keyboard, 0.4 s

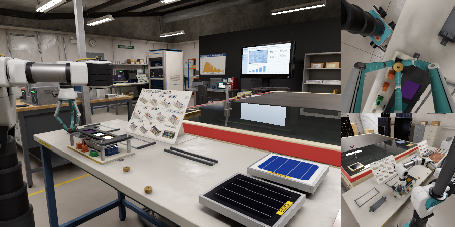R -505 274 1136, 0 100 0, 77 0 63, 20, tips 0 -16 199, 15 8 199, -14 8 199. Base. Camera 374, 0 18 98, 100 2 0

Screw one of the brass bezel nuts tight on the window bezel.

> e47 x15 thumb 0 1 0
